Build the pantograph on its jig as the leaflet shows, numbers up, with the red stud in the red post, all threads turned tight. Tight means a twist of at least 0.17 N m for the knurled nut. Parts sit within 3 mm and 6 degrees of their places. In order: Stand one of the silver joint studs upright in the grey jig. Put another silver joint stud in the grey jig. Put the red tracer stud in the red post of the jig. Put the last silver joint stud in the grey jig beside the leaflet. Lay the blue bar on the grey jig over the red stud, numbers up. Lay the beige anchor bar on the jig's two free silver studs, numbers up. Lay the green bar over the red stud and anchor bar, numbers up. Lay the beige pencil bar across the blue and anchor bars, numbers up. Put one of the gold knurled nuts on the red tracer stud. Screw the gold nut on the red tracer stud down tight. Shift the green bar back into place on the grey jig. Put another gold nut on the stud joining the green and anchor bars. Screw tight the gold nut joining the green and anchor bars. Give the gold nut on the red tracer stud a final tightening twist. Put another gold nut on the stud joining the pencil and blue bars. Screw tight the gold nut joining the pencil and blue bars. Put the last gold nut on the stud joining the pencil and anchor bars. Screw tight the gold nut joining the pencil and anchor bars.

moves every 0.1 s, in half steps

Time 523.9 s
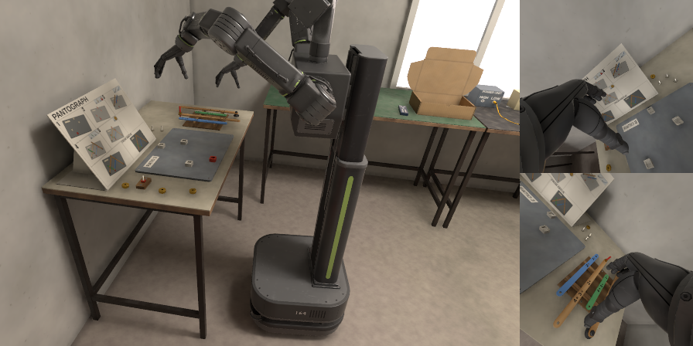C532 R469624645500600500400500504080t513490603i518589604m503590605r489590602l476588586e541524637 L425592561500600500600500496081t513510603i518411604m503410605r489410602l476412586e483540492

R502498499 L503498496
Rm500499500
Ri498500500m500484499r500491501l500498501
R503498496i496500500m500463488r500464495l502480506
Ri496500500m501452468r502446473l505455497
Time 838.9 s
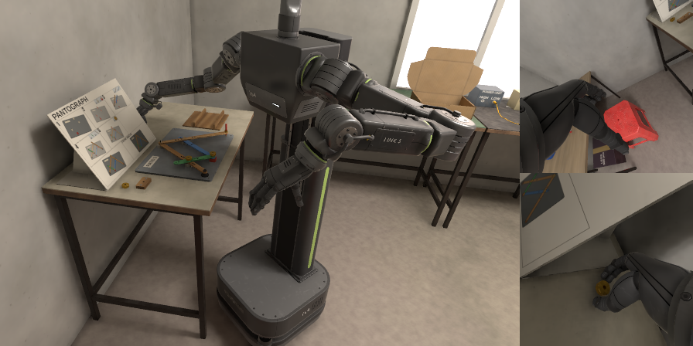C532 R370672609500600500415500448034t512516605i520563605m506563605r492534556l482533550e458609612 L515606391500600500599500516081t513510603i518411604m503410605r489410602l476412586e607575420

hold
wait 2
Rt501505500i500496500m500495500
hold
Rt500505500m500495500
Rt500504500i500496500m500495500
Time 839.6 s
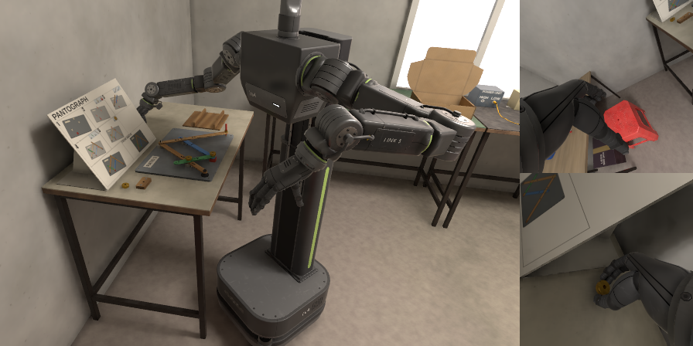C532 R370672609500600500415500448026t513520605i520559605m506559605r492534556l482533550e458608612 L515606391500600500599500516081t513510603i518411604m503410605r489410602l476412586e607575420

Rt500504500m500495500
Rt500504500i500496500m500495500
Rt500504500i500496501m500499500
Rt500499500
hold
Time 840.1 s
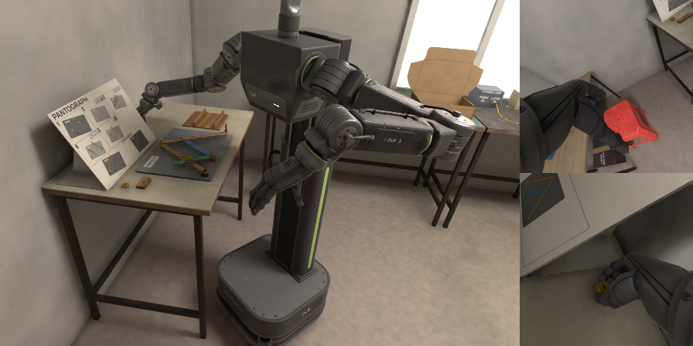C532 R370672609500600500415500448020t513522605i521554606m506556606r492534556l482533550e458608612 L515606391500600500599500516081t513510603i518411604m503410605r489410602l476412586e607575420

Rt500506499i499498499m500496499r500500499l500500499
Rt501509498r500500498l500500498
Rt501508498r500500497
Rl501500498
Ri500498499m499496498r500500498l501501498
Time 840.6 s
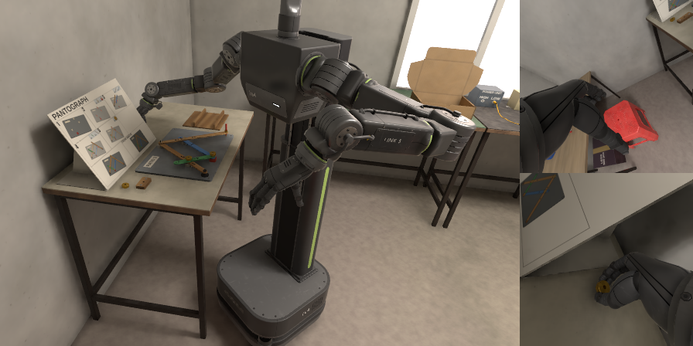C532 R370672609500600500415500448018t513524604i520555605m506555606r492534553l482533548e458608612 L515606391500600500599500516081t513510603i518411604m503410605r489410602l476412586e607575420

Rt500506499i500497499m499495498r500501498
hold
Rm500496499l500500499
Rr499500499
hold
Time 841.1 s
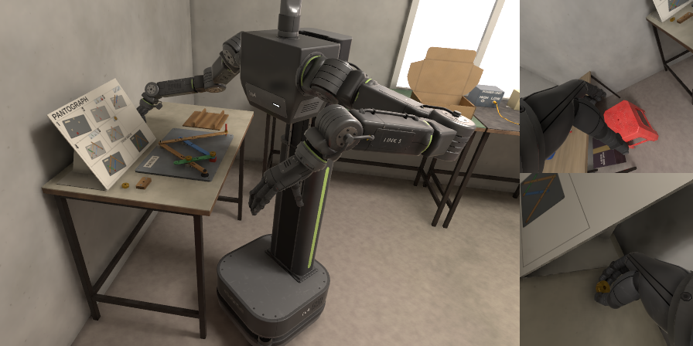C532 R370672609500600500415500448018t513523605i520554605m505555606r492534551l482534546e458608612 L515606391500600500599500516081t513510603i518411604m503410605r489410602l476412586e607575420

hold
R503482501500496500500
R503462501500492500500
R504432503500478500500
R512412505500462500500
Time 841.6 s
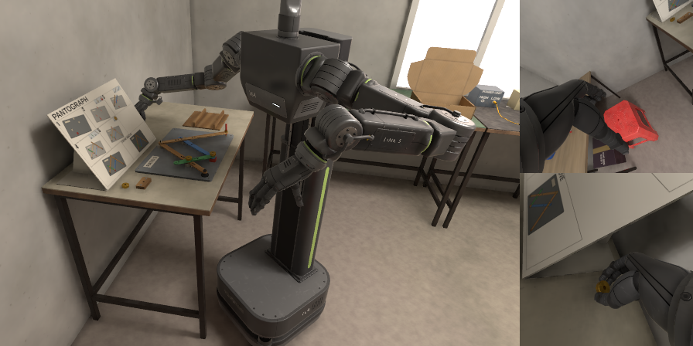C532 R370666609500600500419500442018t513523605i520554605m505555606r491534551l482534546e458606614 L515606391500600500599500516081t513510603i518411604m503410605r489410602l476412586e607575420

R544418517500436500500
R580436529500412500500t500508498m500495498r500501499l500500499
R614462542499396498500t500509498i499497499e520446537
R633480548499388498500r500501498l500501499e519428544
R632490537499386498500l500501499e506414545
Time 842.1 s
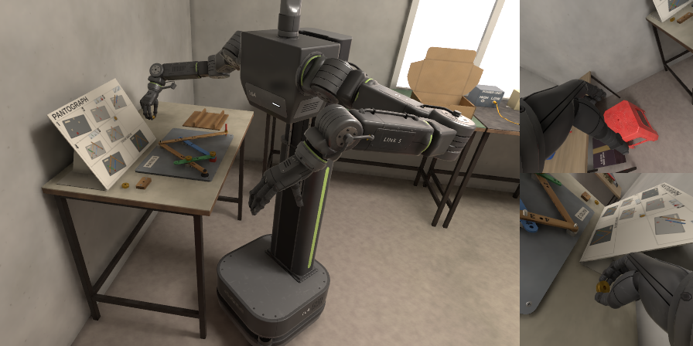C532 R388656616499600501470501405018t512524605i520554605m505555605r491535549l482534545e462597621 L515606391500600500599500516081t513510603i518411604m503410605r489410602l476412586e607574420

R618496520497384499500e488396536
R594498492498384496500e459388520
R572498470498384496500e438392504
R558500452498384496500e428406489
R552502444498382496500e432422480
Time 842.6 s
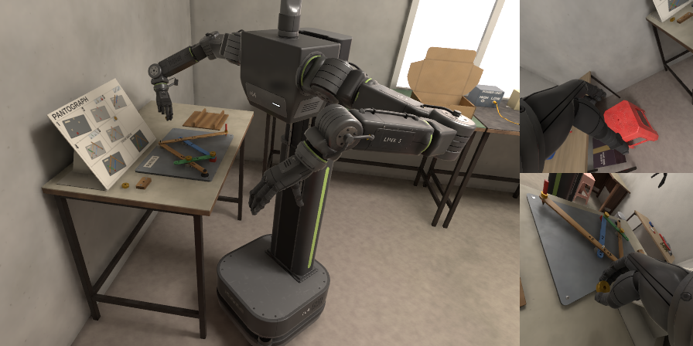C532 R405655613498600501549502413018t512524605i520554605m505555605r491535549l482535544e455576625 L515606391500600500599500516081t513510603i518411604m503410605r489410602l476412586e607574420

R552502440500382496500e435438476
R551500438500382496500e446450477
R551500438498384496500e454458475 Le500502500
R549500439498384496500e460466476 Le500504500
R549500439499384498500e462470477 Le500506500
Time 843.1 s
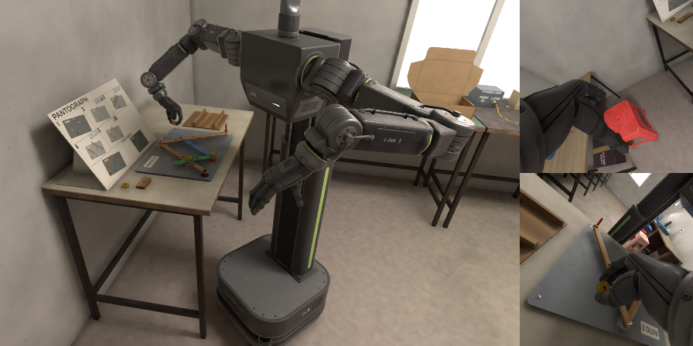C532 R414655601499600500597501477018t512524605i520554605m505555605r491535549l482535544e445565621 L515606391500600500599500516081t513510603i518411604m503410605r489410602l476412586e606575420

R547500440499382498500e464476476 Le500506500
R547500440499384498500e465480474 Le500504500
R545500444499388498500e464482472 Le500502500
R540500448499398498500e464486472 Le500502500
R535502456500410500500e467492473 Le503496501
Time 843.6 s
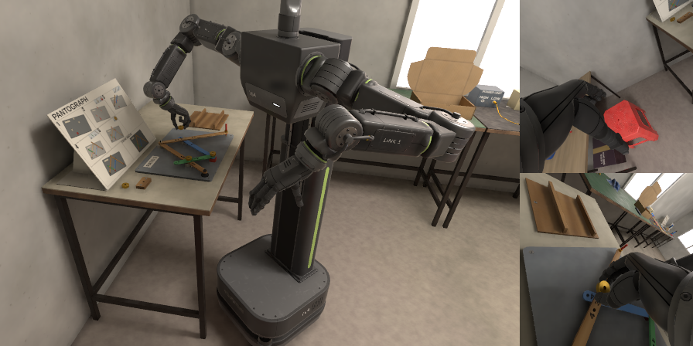C532 R423655590500600500585500553018t512524605i520554605m505555605r491535549l482535544e438560615 L515606391500600500599500516081t513510603i518411604m503410605r489410602l476412586e606575420

R527512467500438500500e474506478
R518522479499466498500
R509524491499486498500
R504518498t500507498
R503512501t500506499i500498500m500496499
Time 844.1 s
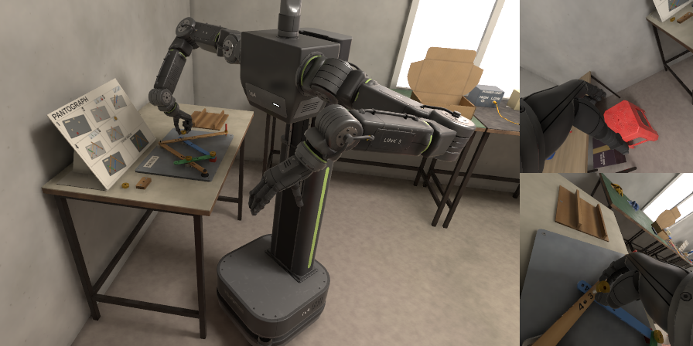C532 R426659586501600500572500570018t512524605i520554605m505555605r491535549l482535544e435563613 L515606391500600500599500516081t513510603i518411604m503410605r489410602l476412586e606575420

Rr500500501
Rl501499501
hold
R501500502
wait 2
R501504502
R501508502
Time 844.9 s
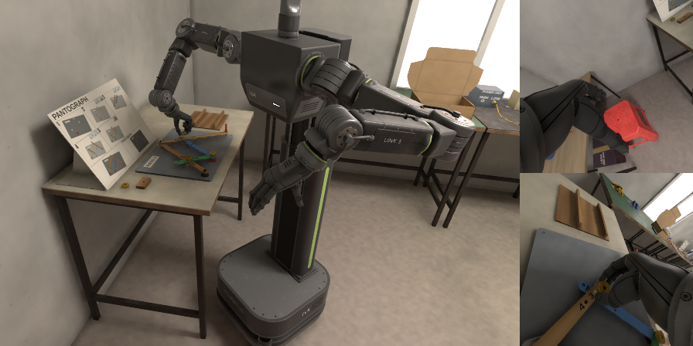C532 R426660586501600500572500570018t512523605i520554605m506555606r491535550l482534545e435564613 L515606391500600500599500516081t513510603i518411604m503410605r489410602l476412586e606575420

R501510502
R501510502
R503508501
R503506501
R503504501
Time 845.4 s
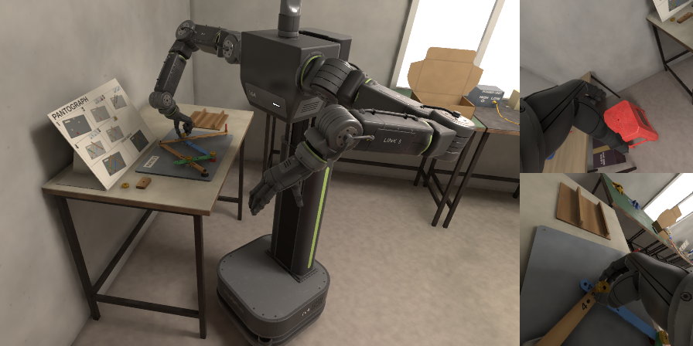C532 R426662586501600500572500570018t512523605i520554605m506555606r491535550l482534545e435566612 L515606391500600500599500516081t513510603i518411604m503410605r489410602l476412586e606575420

R501504502
hold
hold
hold
R502502499
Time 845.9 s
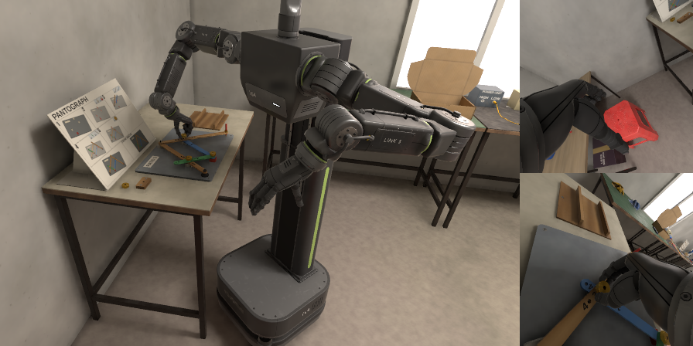C532 R426663586501600500572500570018t512523605i520554605m506555606r491535550l482534545e434566612 L515606391500600500599500516081t513510603i518411604m503410605r489410602l476412586e606575420

R502504499501502502500
R500504500501516502500
R501504502500534500500
R502504504500570500500
R504502503498602501500
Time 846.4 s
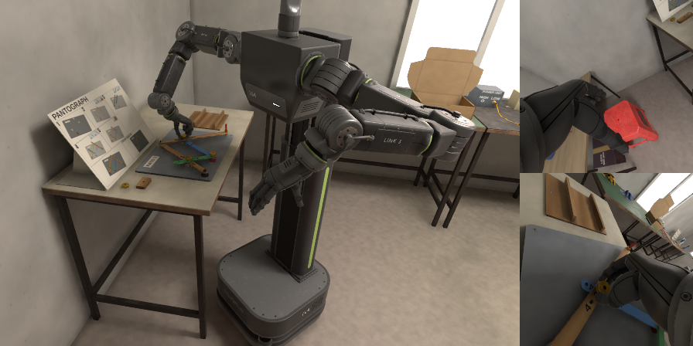C532 R426664586500600500583500556018t512523605i520554605m506555606r491535550l482534545e434566612 L515606391500600500599500516081t513510603i518411604m503410605r489410602l476412586e606575420

R503500501500626500500
R501500502500636500500t502508498m499495498
R500500500500640500500
R500500500500640500500t502509498m499494498r500500499l500501499
R501500502501640502500m500495498
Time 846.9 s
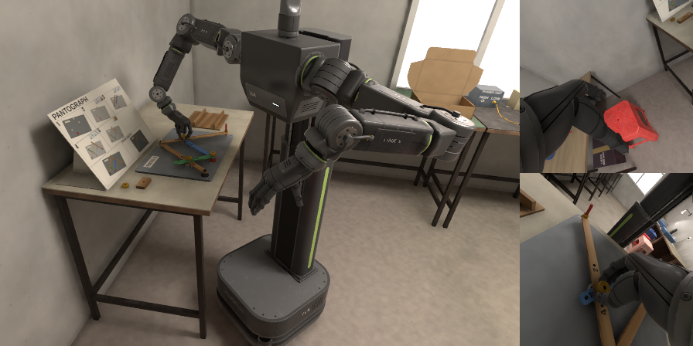C532 R426664586501600500595499468018t512523605i520553605m505554605r492535550l482534545e436559613 L515606391500600500599500516081t513510603i518411604m503410605r489410602l476412586e606575420

R499500503501638502500e524460514
R500500504501620502500
R500500504501600502500
R500500504500584500500
R501500502500580500500
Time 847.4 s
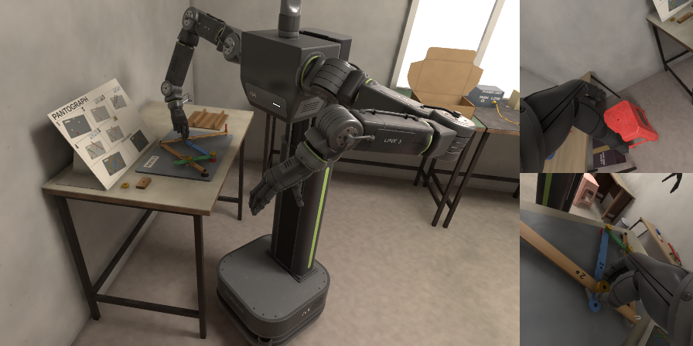C532 R426664586500600501541501409018t512524605i520554605m505555605r492535549l482535544e442553617 L515606391500600500599500516081t513510603i518411604m503410605r489410602l476412586e607575420

R503500501498592501500
R504502500498608501500i499496499r500500499
R505502497498622501500
R505502497498628501500
R505502497498598501500
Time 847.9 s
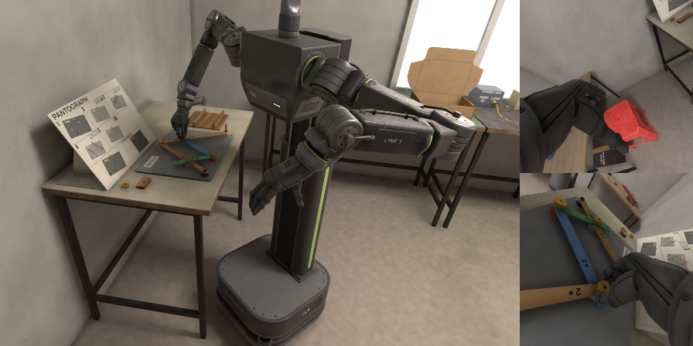C532 R426664586500600501468501405018t513525605i520554605m505555605r492535548l482535544e463557629 L515606391500600500599500516081t513510603i518411604m503410605r489410602l476412586e606575420

hold
R500500500
Rt501507498
R500500500500502500500t502506498i500498499
R500500500m500495499r500500501
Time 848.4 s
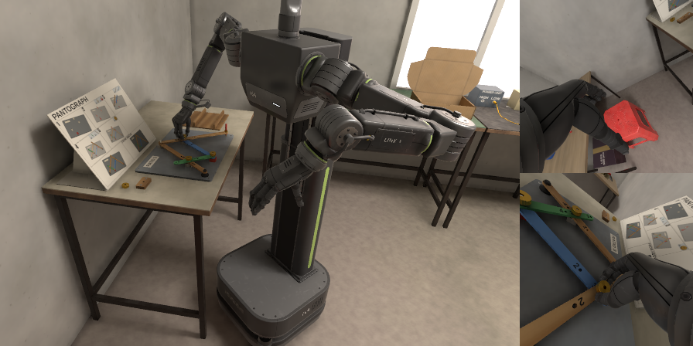C532 R426664586500600500446500416018t512524605i520554605m505555605r492535548l482535544e470558631 L515606391500600500599500516081t513510603i518411604m503410605r489410602l476412586e606575420

Rl500499501
Rt501506499
Rr500500501
Rt501505499m500496499
R500500500500494500500t500502500i500499500m500499500
R500498500500488500500t500500499i500501500m500501500r500500499e503506501
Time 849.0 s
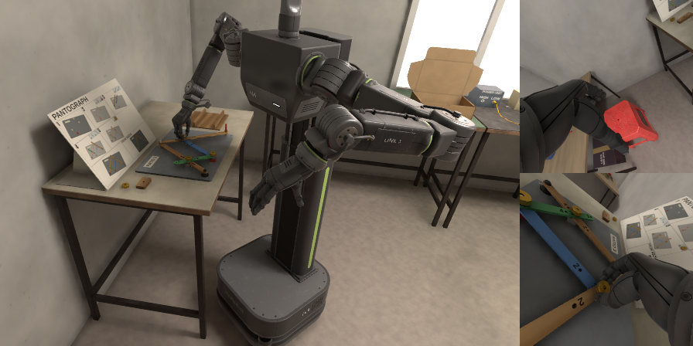C532 R426664586500600500446500416018t512523605i520554605m506555606r492535550l482534545e470558631 L515606391500600500599500516081t513510603i518411604m503410605r489410602l476412586e606575420

R500490500498470501500t500499500i500502500
R498480501498448501500t500498500i500502500m500502500
R498478501500416500500t500498500i500503500m500503500
R501480502502388499500t500497500m500503500
R501488502502370499500t500498500i500502500m500503500r500500501l500500501
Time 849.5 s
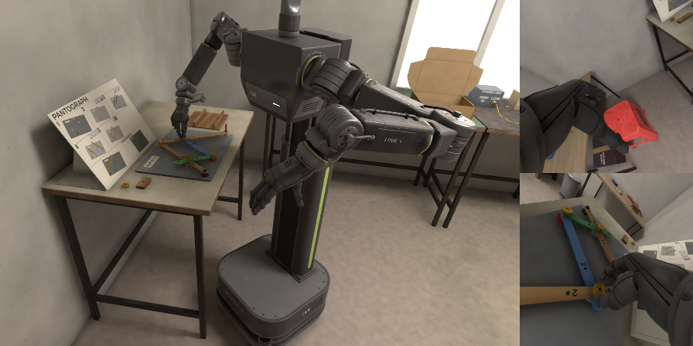C532 R426661586499600500485500401025t512520605i520557605m506558606r492535549l482534545e466558630 L515606391500600500599500516081t513510603i518411604m503410605r489410602l476412586e607575420

R499494503502364499500i500502500r500498502
R499498503499396498500r500498503
Rm500500499r500498503l500500501
Rr500500502l500500501
R503498501502492499500r500500502l500500501
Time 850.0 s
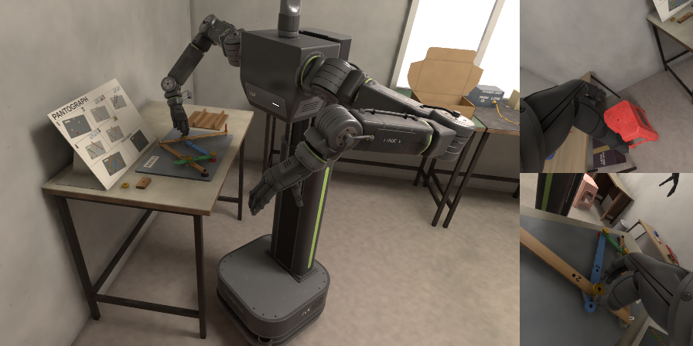C532 R426660586500600500547500412028t512519605i520559605m506560605r492533552l481534547e456561626 L515606391500600500599500516081t513510603i518411604m503410605r489410602l476412586e606575420

Rl500500501
Rr500501503l501499503
R500500500
hold
R500500500500496500500t501503500i499498500m500498500
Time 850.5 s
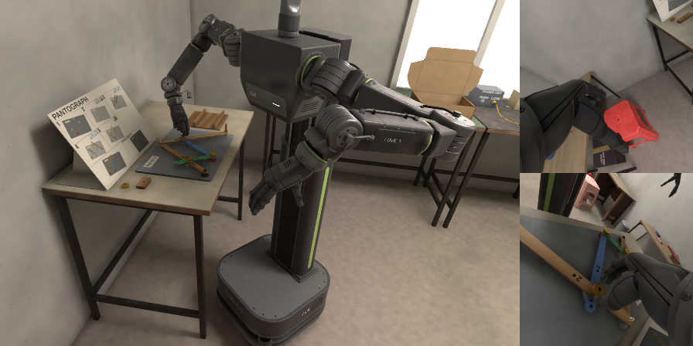C532 R426660586500600500548500412028t512519605i520559605m506560605r492534556l482533550e455561626 L515606391500600500599500516081t513510603i518411604m503410605r489410602l476412586e606575420

R500500500498460501500t501506500i499496500m500496500
R502498499498416501500m500496500
R500498500500380500500t500505500i500496500m500496500
R500500500502364499500t500504500i500496500m500496500
R498500501502358499500t500503499i500499500m500499500
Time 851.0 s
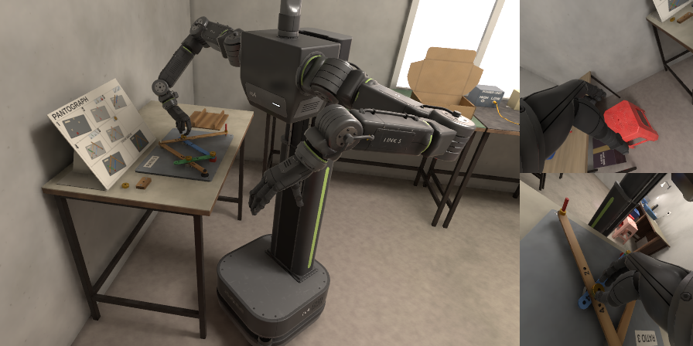C532 R426660586500600500592500460014t513526605i520553605m506554605r492534556l482533550e447563622 L515606391500600500599500516081t513510603i518411604m503410605r489410602l476412586e606575420

R501500502502358499500t500507498i500497499m500497499r500500498l500501498
R500500500502380499500t500501500i500501500m499500500r500500499l500500501
R500502500502406499500t500503500i500498500m500498500l500500499
R500504500500428500500t500504499i500498500m500498500r500500498l500500498
R501506502500438500500t500498500i500500501m500500501r500500501l500500501
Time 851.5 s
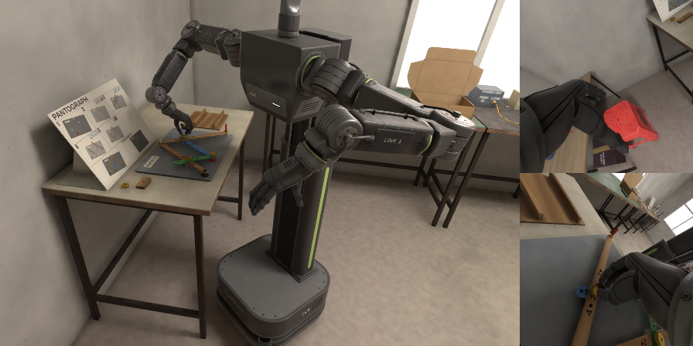C532 R426660586500600500594500533007t513532603i520551605m505551605r492534554l482533548e439566616 L515606391500600500599500516081t513510603i518411604m503410605r489410602l476412586e606575420

R501506502501446502500i500500501m500500501l500500501
R503506501501498502500
R501508502500564500500t499496501e501490502 Le502500499
R501508502500618500500
R499508503500646500500t500497501i500500499
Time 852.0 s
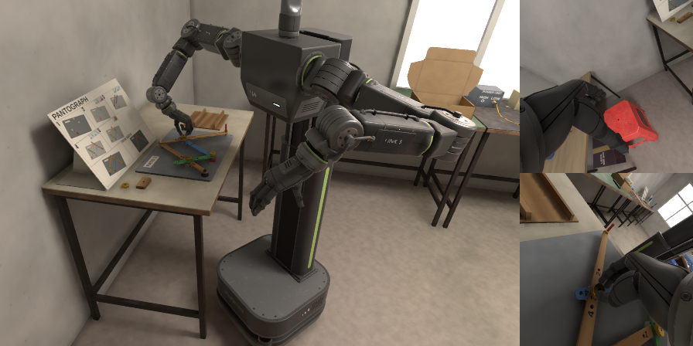C532 R427661586500600500600500509012t511527604i520552606m505551605r492534555l482533550e439565616 L515606391500600500599500516081t513510603i518411604m503410605r489410602l476412586e607574420

R498508501500656500500t501498501
R497508504500660500500
R498506505500660500500t503499501
R497504506500660500500t504499501
R498504508500660500500t505499501e576474538
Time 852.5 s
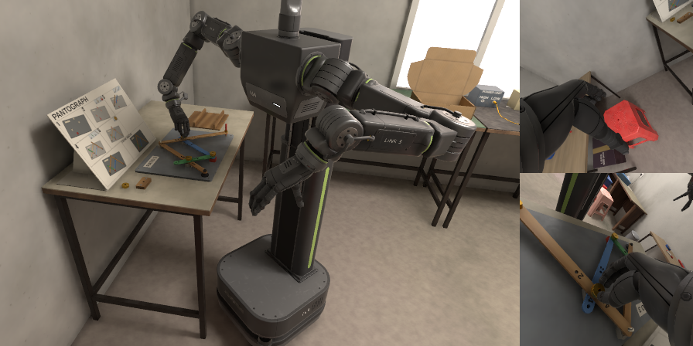C532 R426661585499600501553501415011t509528604i520552605m505552606r492534556l482533550e447558622 L515606391500600500599500516081t513510603i518411604m503410605r489410602l476412586e607575420

R499504510500660500500e606494549
R502504508497660499500t506498501e632508553
R504500503496654500500e626512543
R504494500496582500500t505497501
R504490498497486499500i500499500
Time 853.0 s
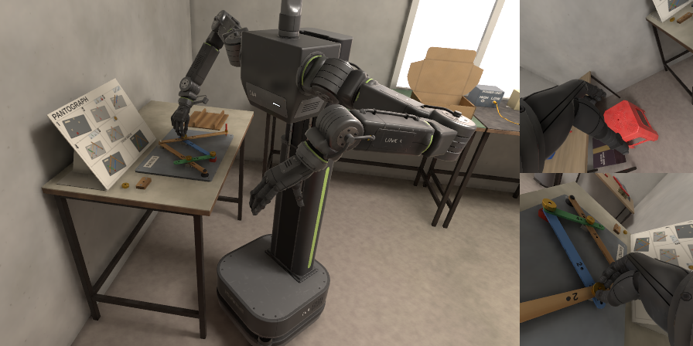C532 R426661586500600501467501406013t515527605i520552605m505552606r492534556l482533550e467557630 L516606391500600500599500516081t513510603i518411604m503410605r489410602l476412586e606575420

R500490500497406499500
R498494501499364498500t499500500m500499499
R499498503499350498500t497501499
R499500503502344499500
R499500503502344499500
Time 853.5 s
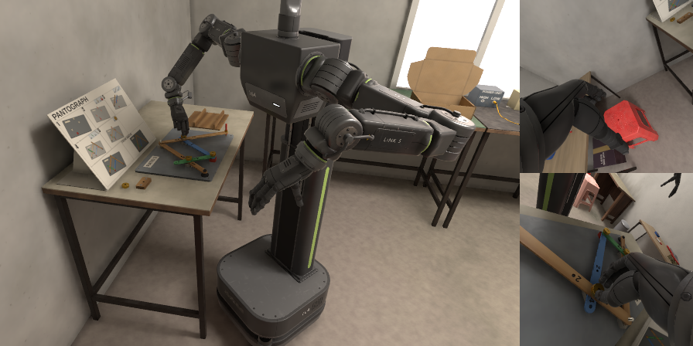C532 R426660586499600500558500418012t514527604i520552605m505551605r492534556l482533550e456560626 L515606391500600500599500516081t513510603i518411604m503410605r489410602l476412586e606575420

R501500502502342499500t499500500
R500498500501344497500
R498498501502346499500
R498500501502368499500
R498502501502400499500
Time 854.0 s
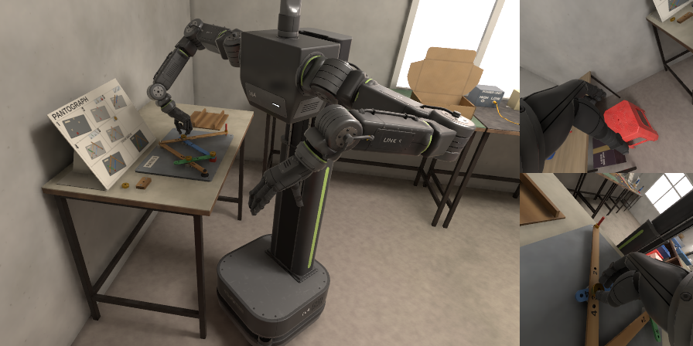C532 R426660586500600499600500508012t513527604i520552605m505551605r492534556l482533550e442565618 L515606391500600500599500516081t513510603i518411604m503410605r489410602l476412586e606575420

R500504500502424499500
R500506500502438499500
R500506500500442500500
R502506499500464500500
R503506501501524502500e496494497 Le502500499
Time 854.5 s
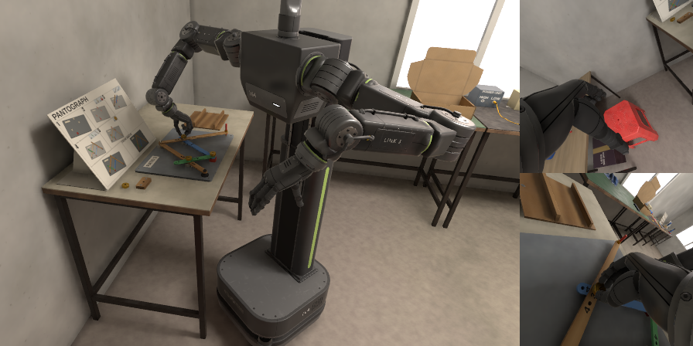C532 R426661586500600500589500545012t513527604i520552605m505551604r492534556l482533550e438567615 L515606391500600500599500516081t513510603i518411604m503410605r489410602l476412586e606575420

R503508501501588502500m500501501
R501508502500632500500
R498506501500650500500t500501500
R498506501500658500500m500504502
R496506502500660500500m500504503
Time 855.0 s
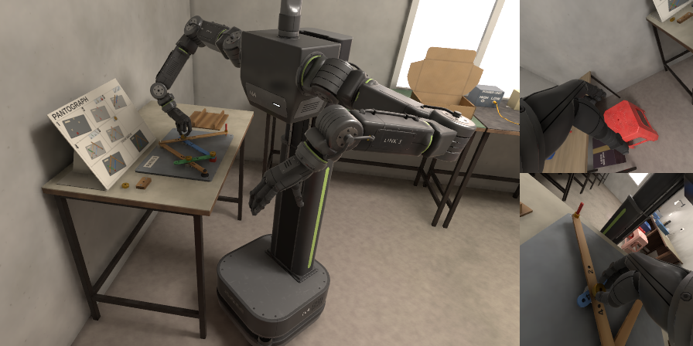C532 R427661586500600500591500458012t512525605i520551605m505549604r492534556l482533550e442562618 L515606391500600500599500516081t513510603i518411604m503410605r489410602l476412586e606575420

R497506504500660500500t501502500m500505503e558470535
R497506504500660500500t502503500
R498506505500660500500m500505503e590484544
R499506507500660500500m500505503e613498548
R500504504500662500500m500505503e631510547
